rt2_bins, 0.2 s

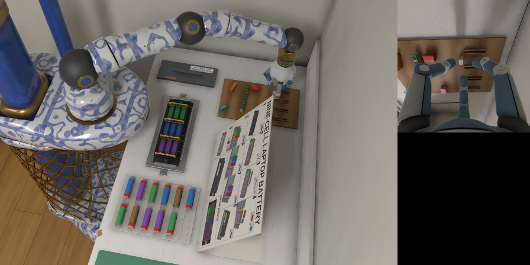R 652 264 50, 0 1 -100, 85 -53 0, 37, tips 0 -26 146, 23 13 147, -23 13 147. Base. Camera 506 -697 1213, -8 53 -85, 99 17 2

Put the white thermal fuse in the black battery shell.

0 128 128 128 128 128 128 188 128 128 128 128 128 128 128 128 128 128 128 128
